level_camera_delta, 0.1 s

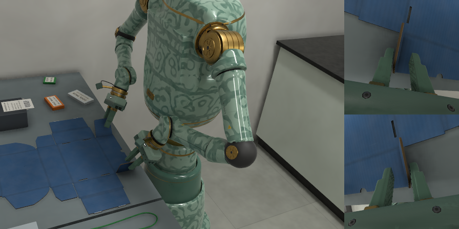R -160 895 1336, -29 83 -48, -43 34 84, 25. L -39 894 1103, -56 83 4, -44 -34 83, 25. Base. Camera 945, 6 52 85, 99 -12 0

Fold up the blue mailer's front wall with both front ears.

R498501501499500502500 L500501498499500502500 B500500500
